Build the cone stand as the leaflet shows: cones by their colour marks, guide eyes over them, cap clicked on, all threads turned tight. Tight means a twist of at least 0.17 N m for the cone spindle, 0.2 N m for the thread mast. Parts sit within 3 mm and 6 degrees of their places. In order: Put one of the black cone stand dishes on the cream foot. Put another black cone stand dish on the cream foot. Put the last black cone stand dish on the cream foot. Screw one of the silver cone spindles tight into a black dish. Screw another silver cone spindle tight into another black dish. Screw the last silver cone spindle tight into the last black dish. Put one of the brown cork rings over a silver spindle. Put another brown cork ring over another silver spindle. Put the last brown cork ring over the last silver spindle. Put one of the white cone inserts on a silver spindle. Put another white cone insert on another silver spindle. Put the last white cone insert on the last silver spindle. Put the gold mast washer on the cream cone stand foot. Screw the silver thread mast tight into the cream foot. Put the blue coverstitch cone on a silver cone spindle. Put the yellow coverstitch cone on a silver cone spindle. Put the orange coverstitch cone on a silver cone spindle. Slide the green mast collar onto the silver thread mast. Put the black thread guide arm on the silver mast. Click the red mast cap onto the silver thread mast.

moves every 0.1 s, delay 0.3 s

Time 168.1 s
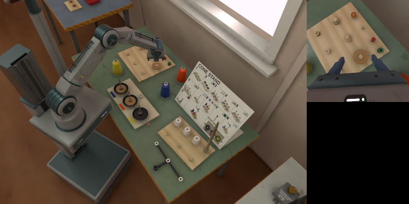C555 R505791538498590544600500504085e446687473

R499501499
hold
hold
R499504500
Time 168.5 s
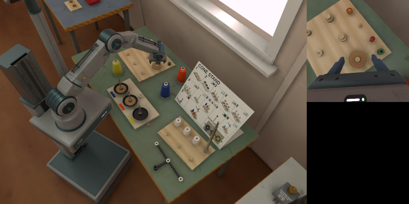C555 R507798540498590544600500504085e448693474

R498510499e500506504
R499516498
R499518499
R500516499
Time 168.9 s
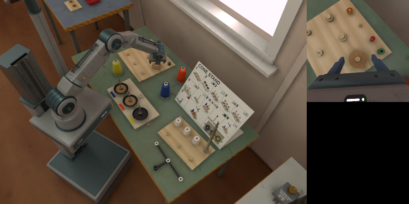C555 R507798540498590545600500504085e449693474

R500512500
R500506500
hold
hold
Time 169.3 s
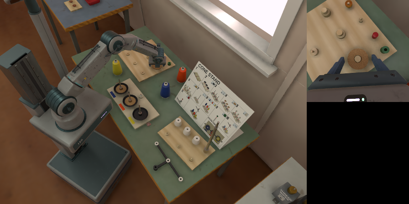C555 R506805539498590544600500504085e450697476

R500500500500500500476
R500500500
hold
hold
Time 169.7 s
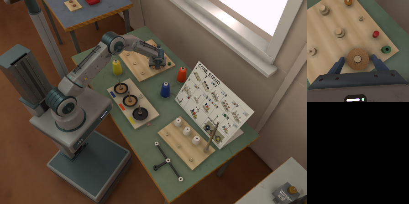C555 R506807539498590545600500504085e450698476

hold
R500500500500500500494
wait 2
R500492499
R499484497
R496478487
R493477476
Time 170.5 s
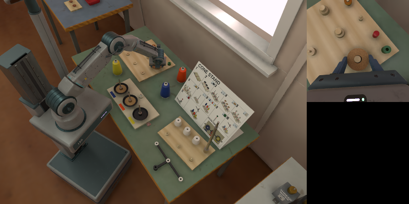C555 R507807539498590544600500504065e450698476

R491476463
R489476454
R487478449
R486480448
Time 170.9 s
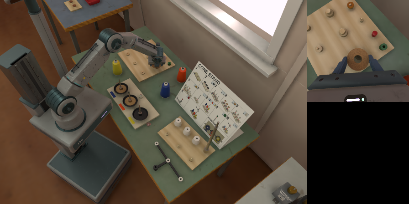C555 R505799534499589545600500504065e448690472

R486481447e490468471
R486482447499499500500
R486482447
R487482447
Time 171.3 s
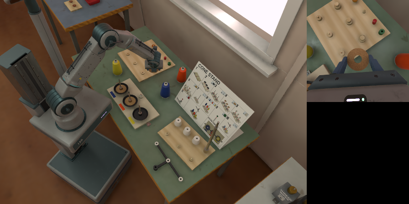C555 R500790514499589545600500503065e446674459

R487482447
R487483447
R487483447
R487482447
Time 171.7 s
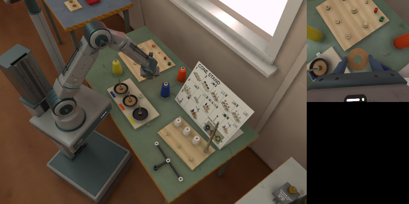C555 R494782492499590544600499504065e441662446

R487483447
R487485446
R487489445
R487495446e490492482
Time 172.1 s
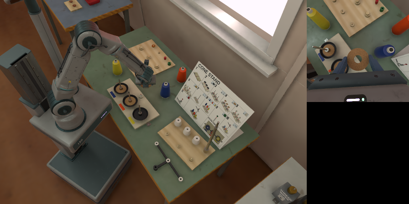C555 R489774469498590544600500504065e435653433

R489506454500500500500e500498488
R492515465
R496519480
R498517491
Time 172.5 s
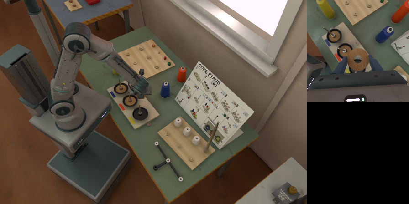C555 R483769447498589545600500504065e429648423

R499510497
R500503499
hold
hold
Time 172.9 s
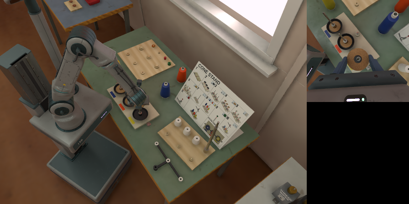C555 R480776437498589545600500504065e434650421

hold
R500507500
R500515500
R500526500
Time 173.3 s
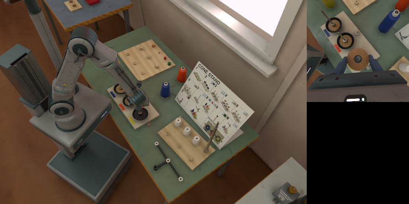C555 R480777437498590544600500504065e434650421

R500533500
R499535500
R500532500
R500525500
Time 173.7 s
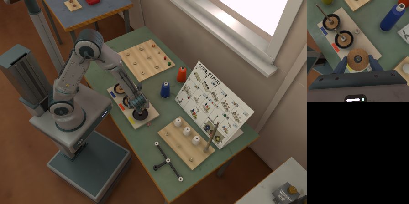C555 R480785437498590544600500504065e440653421

R500517500
R500508499
hold
hold
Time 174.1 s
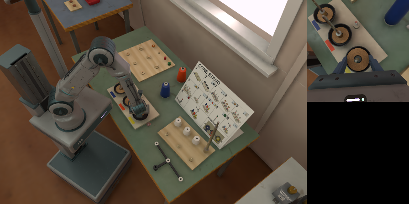C555 R480797437498590544600500504065e451662420

hold
R499501500
R499502500
R499503500
R500504500
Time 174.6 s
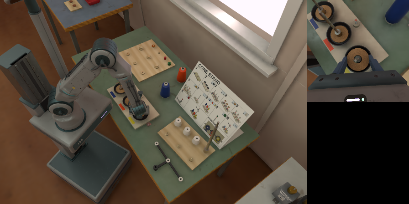C555 R480798437498590544600500504065e452663420

R500505500
R500505500
R500503500
hold
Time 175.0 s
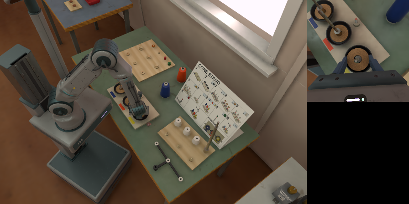C555 R480800437498590544600500504065e453664420

hold
R500500500500500500511
hold
hold
hold
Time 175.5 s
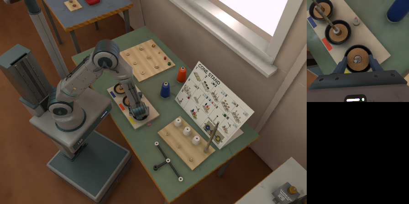C555 R480801437498590544600500504065e454665420

R500499500
R500492500
R501484499499500500500
R506475493497500500500
R514472486495499500500
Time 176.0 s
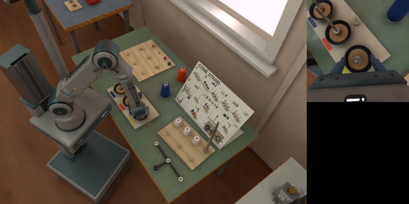C555 R480801437498590544600500504076e454665420

R527480475492498499500e491494511
R538491468490498500500
R547498469489498500500
R551500474488498499484
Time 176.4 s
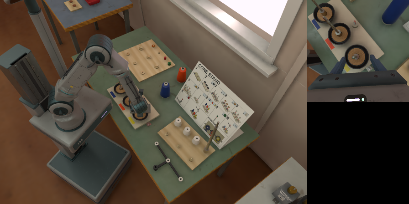C555 R484790433498592540600500505076e447658422

R554500482488498499500
R556500489489498499500
R556500497489498499500
R554500504489498498500
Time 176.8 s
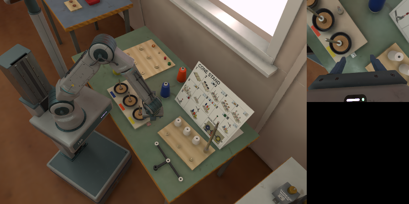C555 R501789421498596526600500508075e452663426

R547504509490498498500
R538509510492498498500
R524513506494499499500e512525516
R512513503496499499500
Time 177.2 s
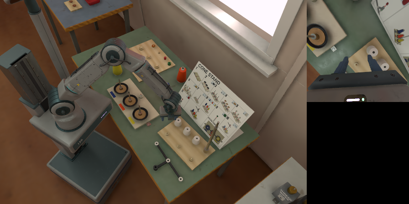C555 R525789419498599510599501511060e461675434

R504509501498500499500
hold
hold
hold
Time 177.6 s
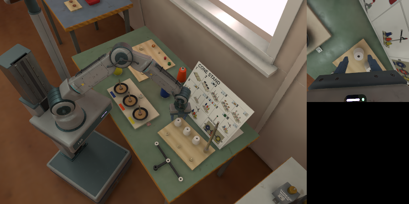C555 R536793422499600500599501513060e466685441

R500505499
R500511498
R501518498
R501520499
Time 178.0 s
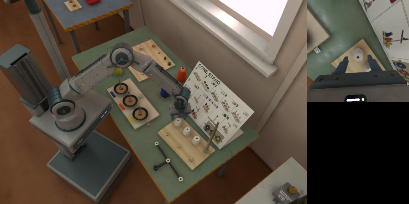C555 R537794422500600500599500512060e466686441

R500518499
R500513499
R499507500
hold
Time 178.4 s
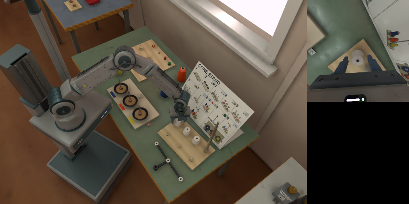C555 R537802422500600500599500513060e468689441

R500500500
R500500500500500500460
R500500500500500500460
R500500500500500500460
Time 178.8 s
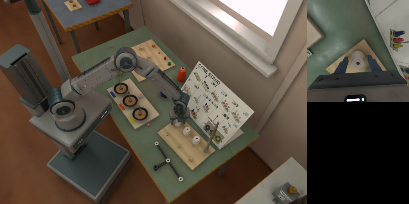C555 R537804421500600500599500513060e470691441

R500499500500500500490
R500499500500500500490
R500500500500500500490
hold
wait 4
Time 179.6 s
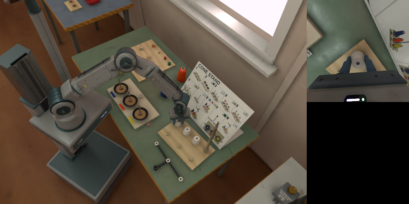C555 R537804421500600500599500512040e470692441

R500491500
R498482500
R491473502
R483468504
R469468508
R457471511
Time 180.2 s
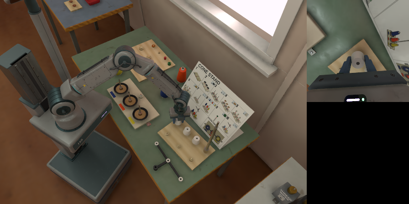C555 R536800422500600500599500513040e468689441

R451475513
R450477513e461465509
R449479513e459468508
R448480513
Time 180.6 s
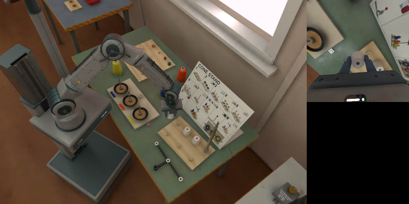C555 R522787425501600500599499512040e457675443

R448481513
R449483513
R453488512
R461493510499500501500
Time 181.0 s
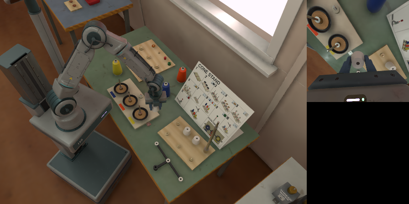C555 R498777432501600500599499512040e435657444

R474500506
R485505504
R493505502
hold
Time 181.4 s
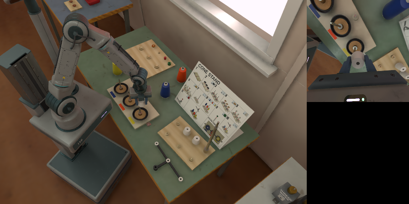C555 R482774436500600500599500512040e423650442

hold
hold
R502502499
R502505499
R502507499
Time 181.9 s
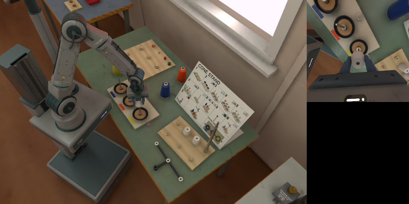C555 R480775436500600500599500512040e422650442

R501510500
R500519500
R500528500
R500535500
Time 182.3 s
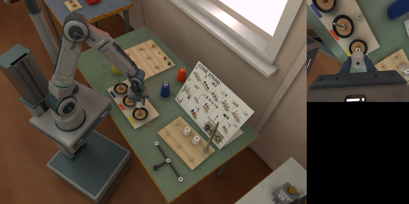C555 R480777436500600500599500512040e424651443

R500537500
R500531500
R500521500
R500510500
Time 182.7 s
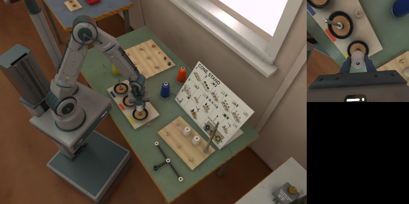C555 R481788436500600499599500512040e432656446

hold
hold
R500500500500500500512
hold
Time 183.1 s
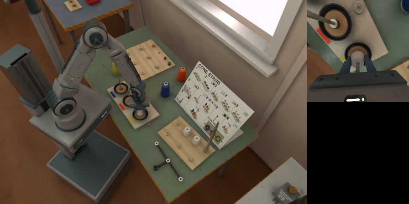C555 R481798436500600499599500512040e440661446

hold
hold
R499498500
R499491500
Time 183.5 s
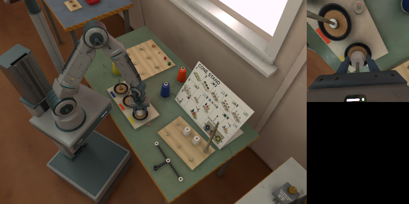C555 R481798436500600500599500512052e440661446

R500483499
R501476498
R504474495
R512478487e492493495
R521486478e505500493
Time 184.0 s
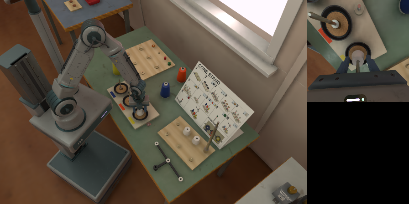C555 R480794436500600500599500512052e437659446

R532495469e519507490
R539500463e528513488
R544503464e532518488
R547503468501500499508e533521488
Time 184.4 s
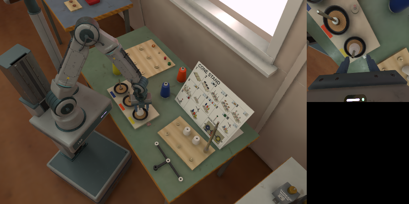C555 R485785431500600500599500513052e434656444

R549503473
R551503476
R553504481
R554504486
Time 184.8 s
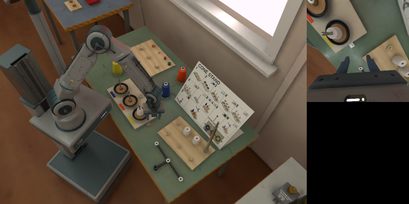C555 R503786416500600500599500512059e447663439

R555503491
R554504496
R548508499
R539511500
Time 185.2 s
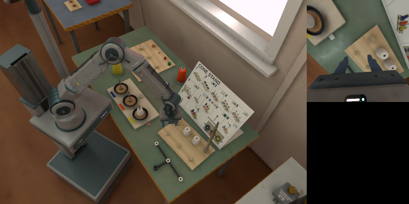C555 R525787408500600500599500512060e461675435

R525513500
R512513501
R504508500
R501503500
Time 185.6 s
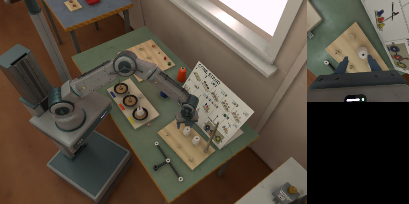C555 R546790407499600500599501512060e472690431

hold
hold
R500505500
R499511499
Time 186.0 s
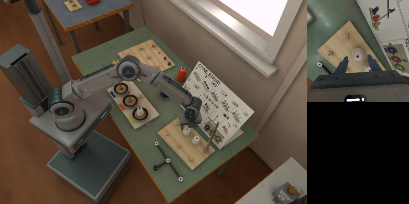C555 R549794407500600500599500512060e474694430

R499518499
R500521499
R500519500
R500514500
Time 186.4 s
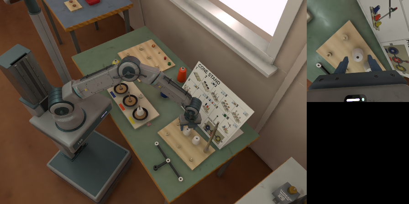C555 R549796407500600500599500513060e475696430

hold
R500502499
hold
R500500500500500500460
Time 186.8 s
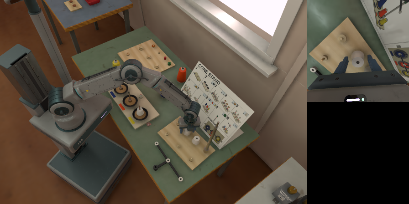C555 R549804407500600500599500513060e476700430

R500500500500500500460
R499500500500500500460
hold
hold
